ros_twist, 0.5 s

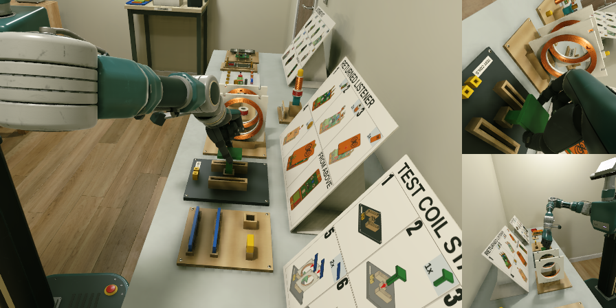R 528 -44 88, 39 -5 -92, 12 99 0, 26, tips 15 17 125, 15 71 126, 6 45 63, -10 42 56, -22 41 51. Base. Camera 460 -763 526, 8 85 -52, 100 -7 4

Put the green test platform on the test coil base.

twist: {linear: {x: 0.001, y: 0.000, z: -0.003}, angular: {x: 0.00, y: 0.00, z: 0.00}}
gripper: {position: 0.011}
thumb: {thumb_x: 0.000, thumb_y: -0.011, thumb_z: 0.001}
index: {index_x: -0.002, index_y: 0.009, index_z: 0.002}
middle: {middle_x: 0.000, middle_y: 0.000, middle_z: 0.000}
ring: {ring_x: 0.001, ring_y: 0.002, ring_z: -0.002}
little: {little_x: 0.000, little_y: 0.000, little_z: 0.000}
cmd_vel: {linear: {x: 0.000, y: 0.000}, angular: {z: 0.000}}
